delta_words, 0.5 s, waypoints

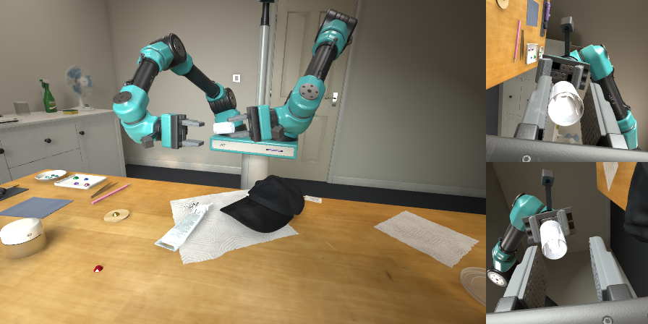R -123 130 638, 97 3 -26, -4 100 -3, 44. L -24 104 623, -97 16 -20, -17 -98 4, 32. Camera 1089, 1 31 95, 100 -4 0

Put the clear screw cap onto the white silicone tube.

R right 19 up 17 away 13 tipnear 2 ccw 1 tipright 12 L right 0 close 2
